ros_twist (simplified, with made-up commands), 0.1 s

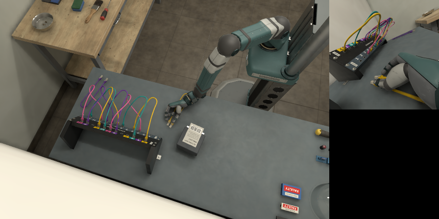R 487 518 852, 6 94 -35, 100 -7 0, 12, tips 22 28 125, 15 65 125, 6 43 75. Base. Camera 333 930 2090, 15 -35 -93, -96 -28 -5

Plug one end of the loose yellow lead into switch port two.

twist: {linear: {x: 0.000, y: 0.000, z: 0.000}, angular: {x: 0.00, y: 0.00, z: 0.00}}
gripper: {position: 0.012}
thumb: {thumb_x: -0.015, thumb_y: -0.001, thumb_z: -0.004}
index: {index_x: 0.000, index_y: 0.000, index_z: 0.000}
middle: {middle_x: 0.000, middle_y: 0.000, middle_z: 0.000}
cmd_vel: {linear: {x: 0.000, y: 0.000}, angular: {z: 0.00}}
